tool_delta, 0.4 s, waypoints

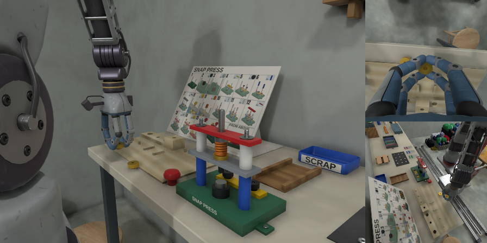R -189 224 713, 0 100 0, -67 0 74, 0, tips 20 -6 144, 18 6 145, -18 5 144, -18 -9 145. Camera 1104, -1 22 97, 100 2 0

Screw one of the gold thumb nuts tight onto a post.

R490364429500501454500t499512494i500480489m500481489r500521489
